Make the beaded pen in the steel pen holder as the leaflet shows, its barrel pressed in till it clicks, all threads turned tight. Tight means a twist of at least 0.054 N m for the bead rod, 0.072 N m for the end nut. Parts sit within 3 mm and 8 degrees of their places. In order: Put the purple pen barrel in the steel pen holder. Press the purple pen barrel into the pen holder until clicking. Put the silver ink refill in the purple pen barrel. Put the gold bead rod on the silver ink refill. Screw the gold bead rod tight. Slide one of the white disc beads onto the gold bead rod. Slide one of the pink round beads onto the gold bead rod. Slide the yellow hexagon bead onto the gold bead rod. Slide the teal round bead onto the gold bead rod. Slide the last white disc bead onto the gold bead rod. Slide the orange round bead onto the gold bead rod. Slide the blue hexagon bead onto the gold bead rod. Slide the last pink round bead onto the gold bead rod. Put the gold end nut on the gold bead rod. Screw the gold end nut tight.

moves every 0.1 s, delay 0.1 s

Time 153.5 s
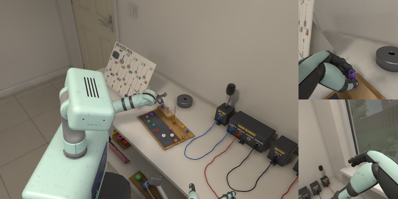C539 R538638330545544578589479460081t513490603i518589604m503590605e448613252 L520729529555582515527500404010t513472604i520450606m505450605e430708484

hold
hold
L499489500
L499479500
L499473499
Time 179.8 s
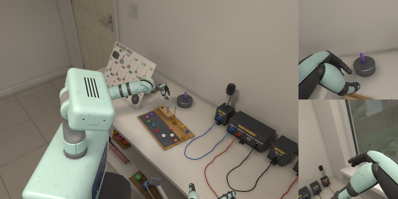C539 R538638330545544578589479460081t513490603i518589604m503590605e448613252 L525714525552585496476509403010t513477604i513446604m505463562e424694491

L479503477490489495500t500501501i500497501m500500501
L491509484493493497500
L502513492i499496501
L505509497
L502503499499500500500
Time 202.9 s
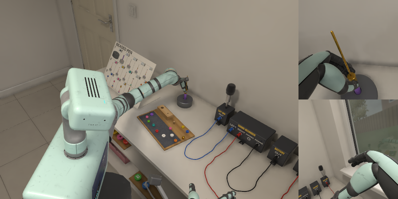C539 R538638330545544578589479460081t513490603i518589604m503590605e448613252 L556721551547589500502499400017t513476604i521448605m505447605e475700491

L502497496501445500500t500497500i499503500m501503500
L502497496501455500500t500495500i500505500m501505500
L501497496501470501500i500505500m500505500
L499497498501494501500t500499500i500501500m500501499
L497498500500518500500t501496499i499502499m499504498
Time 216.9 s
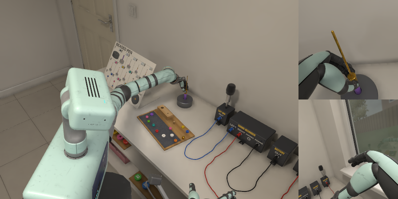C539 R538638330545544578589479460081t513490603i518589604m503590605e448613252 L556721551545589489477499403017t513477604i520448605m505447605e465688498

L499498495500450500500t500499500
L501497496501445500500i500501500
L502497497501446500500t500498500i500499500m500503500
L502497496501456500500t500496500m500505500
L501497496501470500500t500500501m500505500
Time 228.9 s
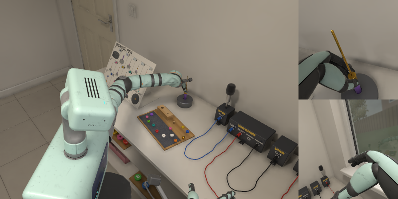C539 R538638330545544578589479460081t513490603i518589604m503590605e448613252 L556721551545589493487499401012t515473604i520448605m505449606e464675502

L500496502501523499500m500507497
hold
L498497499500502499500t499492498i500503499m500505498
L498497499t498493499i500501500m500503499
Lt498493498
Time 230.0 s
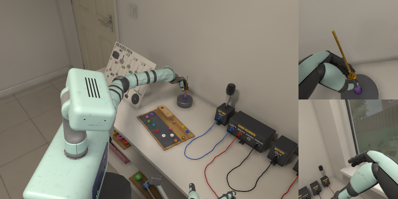C539 R538638330545544578589479460081t513490603i518589604m503590605e448613252 L556721552543588481460500408015t514476605i520448605m506448605e464677501

Lt500502500i500498500m500498500
Lt500502500i500497500m500497500
Li500499500m500498500
Lt499501500i500499500m500498500
L499498499500497500500t499500500
L499498498500487500500
L498498496500475500500e502495501
L498498495500461500500e511508497
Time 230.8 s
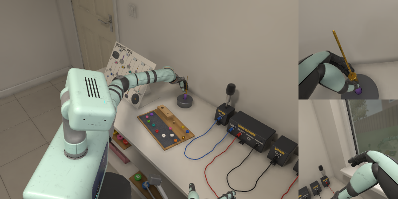C539 R538638330545544578589479460081t513490603i518589604m503590605e448613252 L556721552545589487473499404020t513477605i520445605m506445605e464675502

L499498496500450500500
L501497497500445500500
L502496496501446500500t500495499i500503500m500504500
L502497495501456500500t500498499i500505500m500505500
L501498496501472500500i500505500m500505500
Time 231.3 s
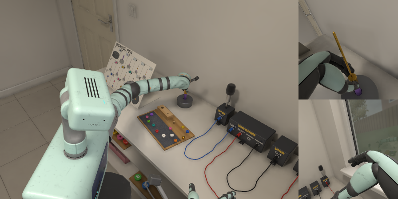C539 R539638330545544578589479460081t513490603i518589604m503590605e448613252 L557721551538588528560499420017t513476605i520447605m506447605e486684493

L498498498500497501500t500499500i500505500m500506500
L497498500500520500500t501500500i500505500m499500499
L496499502500539500500t500497499i500501499m499502498
L497499502499551500500t500492498i499502499m499503498
L498498501499554500500t500488496i499503498m500505498
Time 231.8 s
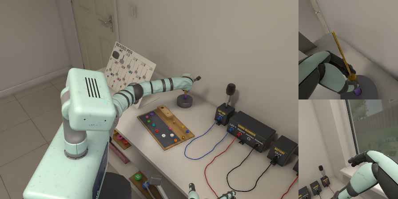C539 R538638330545544578589479461081t513490603i518589604m503590605e448613252 L556721552543588517537500407013t513476604i520451605m505450605e472680499

L499497501500552500500t500492498i499503499m500504499
L499497502500543499500t500499500i500502500m500501500
L499497502500530499500t500503501i500501500m500500499
L499497500500506499500t500504500i500500499m500499499
L499497497500482499500t500504500i500499499m500498499
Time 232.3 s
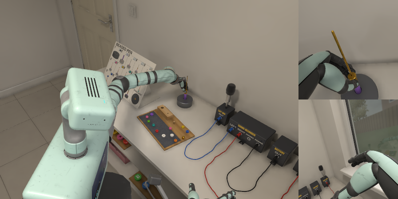C539 R538638330545544578589479460081t513490603i518589604m503590605e448613252 L556721552543589483465499406014t514476604i520449606m505449605e464677501

L498498495500463500500e509507497
L498498496500450500500t499500500m500499500
L500498497501444500500t500498500
L502497497501446500500t499497500i499500500m500501501
L502496496501456500500t499495500m500503501
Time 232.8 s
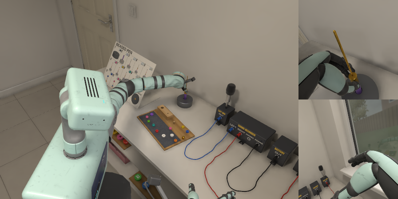C539 R538638330545544578589479460081t513490603i518589604m503590605e448613252 L556721552543588520543499410018t513478604i520448605m505447604e480683496

L501497496501470501500t500499500m500504500
L499498498500494501500m500505500
L497498500500518500500t501497500i500501500m500501500
L496499502500537500500t501492498i500503499m500503498
L496499502499550500500t500490498i500504499m500503498
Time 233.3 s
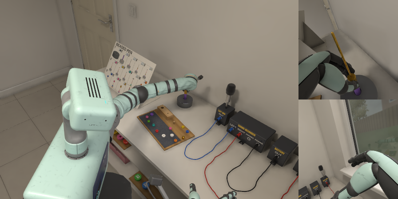C539 R538638330545544578589479461081t513490603i518589604m503590605e448613252 L556721552539588526556500417015t513476605i520448605m505450606e479683496

L497499501499554500500t499489497i500504499m500503498
L499498502500553500500t499492498
L499497502500544499500t500498499i499501499m500502499
L499496502500531498500t500503501i499500500m500501500
L499497501501508499500t500503500i500499500m500499500
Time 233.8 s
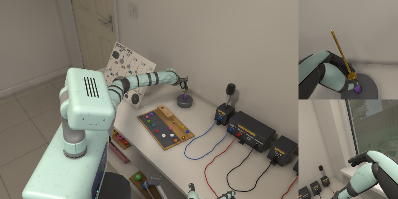C539 R538638330545544578589479460081t513490603i518589604m503590605e448613252 L556721551544589486470499404013t514474604i520448605m506449605e464678501

L499497498500485500500t500503500i500499500
L499498495499466500500
L499498495500453500500
L499498497501446500500t500499500
L501497497501445500500t498498500i500501500m500501500
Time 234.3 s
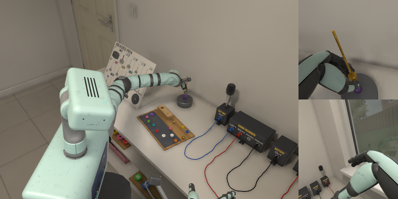C539 R538638330545544578589479460081t513490603i518589604m503590605e448613252 L556721551546589508520499402018t514477604i520447605m506447605e472679499

L502497496501454500500t498495500i500504500m500505500
L502497496501466501500t499499500
L499498497501489501500i500504500m500503500
L497498499500513500500i500504501m500500499
L496499502499534500500t501495499i500501500m499503499
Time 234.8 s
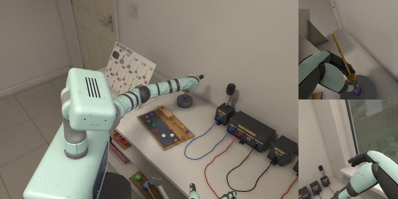C539 R539638330545544578589479460081t513490603i518589604m503590605e448613252 L557721551535588532567500426014t512477605i520450605m506449606e485684494

L497499503499548500500t501491498i499502498m499504498e447478523
L498499501499554500500t501487497i499503498m500506498
L499498501500554500500t499489497m500505498
L499497502500546499500t499496499i500502499m500503499
L499497502500535499500t499503500i500501500m499501499
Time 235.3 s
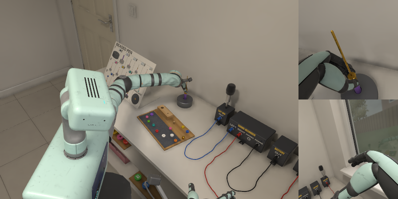C539 R538638330545544578589479460081t513490603i518589604m503590605e448613252 L556721551545589492485499401012t514474604i520449605m506449606e464675502

L499497501501513499500t499504500m500500499
L498497498501489499500t499504500i500499500m500499500
L498498495499468500500t500503500i500498500m500498500e506504498
L498499495499453500500m500498500e521514494
L500498497501446500500t500499500e539519488
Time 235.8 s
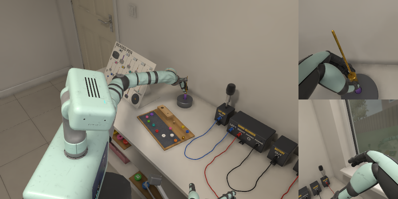C539 R538638330545544578589479460081t513490603i518589604m503590605e448613252 L556722551546589497497498400019t514479604i521447606m505447605e467677501

L501497497501444500500t499498500i499502499m500501500
L502496496501452500500t499494500m500505500
L502497496501464501500t499494500i500501500
L500498497500487501500t500499500i500499500m500505500
L498498499500511500500t501497499i500501500m500501499
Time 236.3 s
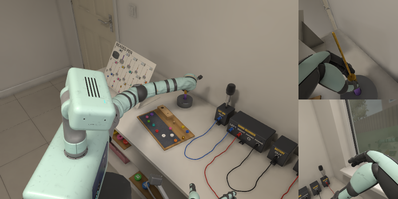C539 R539638330545544578589479460081t513490603i518589604m503590605e448613252 L557721551533588533571500429014t512476605i520448605m505449606e489684492

L496499502500532500500t501493498i500503499m500504497
L496499503500547500500t501489497i499505499m500505497
L497499502499553500500t500489497
L498498501499554500500
L499497502500547500500
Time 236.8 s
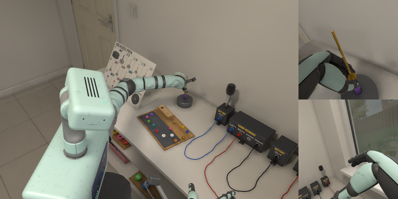C539 R538638330545544578589479460081t513490603i518589604m503590605e448613252 L556721551546589502505499400012t514474604i520450605m506450605e466676501

L499497502501537499500t498492498i499505498m499506498
L499497501501523499500
L499497501500509499500
hold
Lt499493498i500503499m500504499
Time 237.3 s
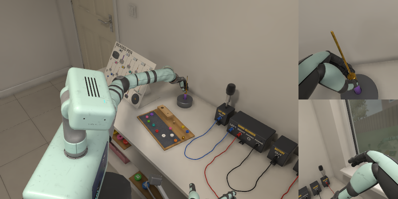C539 R539638330545544578589479460081t513490603i518589604m503590605e448613252 L557721552543589481460500408012t513474604i519450605m505450605e464677501

Lt499495498i500502499m500503499
Lt499497499i500501499m500502499
Lt500499500i499500500m500500499
Lt500501500i500499500m500499500
Lt500501500i500499500m500498500
Lt500502500i500498500m500498500
Lm500498500
L499498498500493500500
L498498497500482500500i500499500m500498500
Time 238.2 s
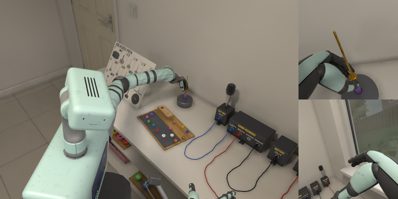C539 R538638330545544578589479460081t513490603i518589604m503590605e448613252 L556721552543588482461500408018t513477605i520447605m505447605e464676501

L498499496500468500500i500499500m500498500e504501499
L499499495500454500500t499500500i500499500e520513495
L501497496500446500500
L501497497501444500500t499499500
L502497496501451500500t500495500i500504500m500504500
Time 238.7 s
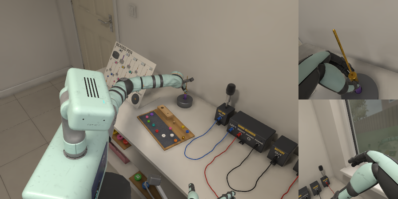C539 R538638330545544578589479460081t513490603i518589604m503590605e448613252 L556721552544588516536499407020t513477605i520445605m505445605e477682497

L502497495501463501500t500499500
L500497497500485501500i500504500m500504500
L498498499500509500500i500504500m500505500
L495498501500530500500i500504500m501500500
L495499502500546500500i500505500
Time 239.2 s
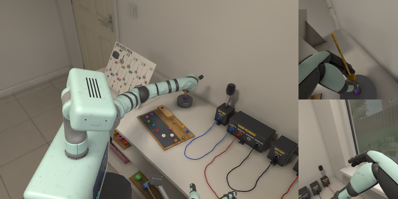C539 R539638330545544578589479461081t513490603i518589604m503590605e448613252 L557721551538588528561500420014t512477605i520450605m505450605e481683496

L498499502499553500500t501495499i500500499m500501499
L499498501499555500500t501489498i500502499m500504499
L500497501500548499500t500496499i500501499m500502499
L500496502501537499500t499503500i500502500m500499500
Lt500505501i499501500m500499500
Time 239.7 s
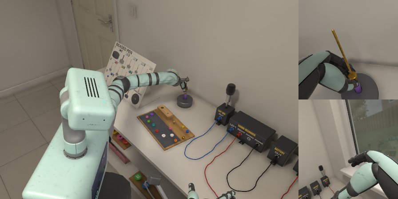C539 R538638330545544578589479460081t513490603i518589604m503590605e448613252 L556722551544589488474499403013t513475604i521449606m506449605e464677501

L499497498500494499500t500505500i499500500m500497500
L498498496499472500500t500504500i499499500m500497500e505501499
L498498495500455500500t500502500m500497500e518511495
L500498496501446500500t500499500
L501497497501444499500
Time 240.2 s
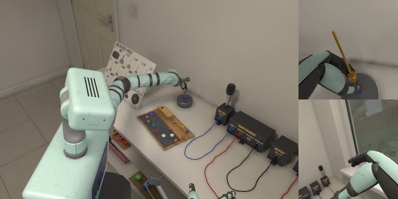C539 R538638330545544578589479460081t513490603i518589604m503590605e448613252 L556721551546589505513499401021t512480605i520447606m506446605e471680499

L501496497501450500500t500492500i500503499m500505500
L502497496501461501500
L500497496501482501500t500498500m500505500
L498497499501507501500t501497499m500501500
L496498502500528500500t501494498i500503499m499503498
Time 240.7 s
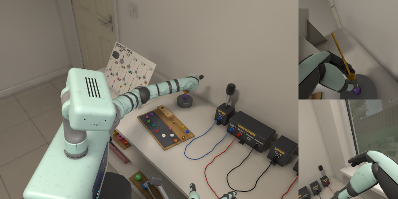C539 R539638330545544578589479460081t513490603i518589604m503590605e448613252 L557721551534588532569500427014t512476605i520450605m506448606e487685493

L496498503500544499500t501489497i499505498m499505497
L497499502500553500500t500487496i499505498
L497498501499555500500
L498497502500549500500
L499497502501538499500t498490497i499506498m500505498
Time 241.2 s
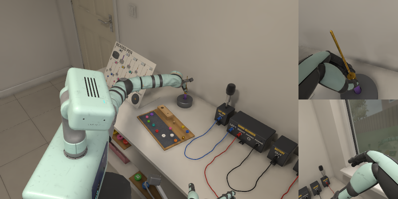C539 R538638330545544578589479460081t513490603i518589604m503590605e448613252 L556722551546589494490499401011t514473604i520450605m505449605e464677501

L499496502501526499500i499507498m500506498
L498496501500512499500
L497497500500503499500
hold
hold
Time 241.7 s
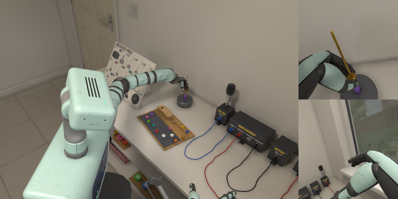C539 R539638330545544578589479460081t513490603i518589604m503590605e448613252 L557721552543588481460500408011t514474604i520450605m505449605e464678501

L498497499
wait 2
Lt498490497m500505498
Lt498493498i499504499m500503499
Lt500498500i500501500m500501500
Lt500501500i500499500m500499500
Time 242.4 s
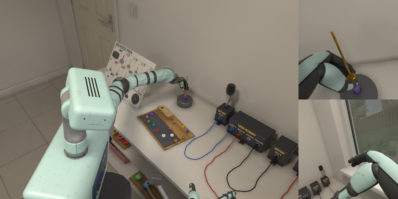C539 R538638330545544578589479460081t513490603i518589604m503590605e448613252 L557721551543588481460500408012t513474604i520450605m505448605e464678501

Lt500501500i500499500
Lt500502500i500498500m500498500
Lt500502500
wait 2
Lt500500499
Lt500499500
L499498499500497500500i500498500
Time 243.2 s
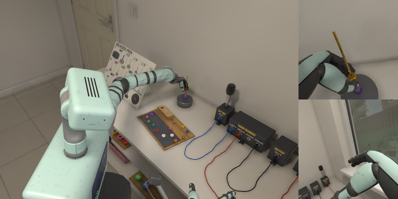C539 R538638330545544578589479460081t513490603i518589604m503590605e448613252 L556721552543588481460500408017t513477604i521447606m505446605e464678501

L498498499500489500500m500499499
L497498498500478500500m500499500
L498499496500466500500i499499500
L499498496500458500500t499501500
L500497497500454500500
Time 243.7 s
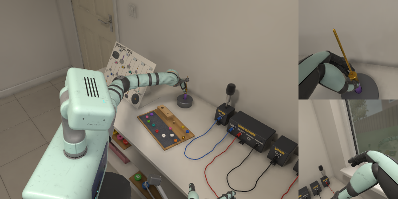C539 R538638330545544578589479460081t513490603i518589604m503590605e448613252 L556722551547588503507500400019t513476605i520445606m505445605e467677501

L501497496500456500500
L501497496501465500500
L500498497501476500500t500495500i500505500m500504500
L499498498500488500500t500494500i500506500m500505500
Lt500499500i500506500m500505500
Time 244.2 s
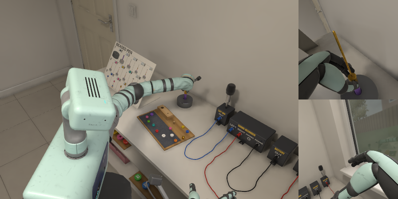C539 R539638330545544578589479460081t513490603i518589604m503590605e448613252 L556721551538588528559500419015t512475605i520448606m505448606e482683495

Li500507500m500506500
Lt501491498i500504499m500503499
Lt502481494i499507497m500505497
Lt503473490i498510495m499508495
Li497511495m499509495
